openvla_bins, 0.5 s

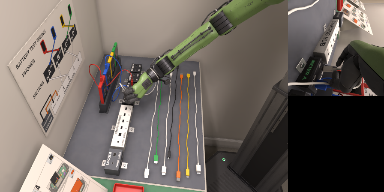R -83 2 1044, -81 28 51, -23 65 -72, 6, tips 17 32 107, 18 62 108, 6 44 74, -10 40 66. Base. Camera 824, 0 -69 -73

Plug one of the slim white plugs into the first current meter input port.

128 128 128 128 128 128 0 128 131 128 129 121 129 128 128 128 128 128 128 128 128 128
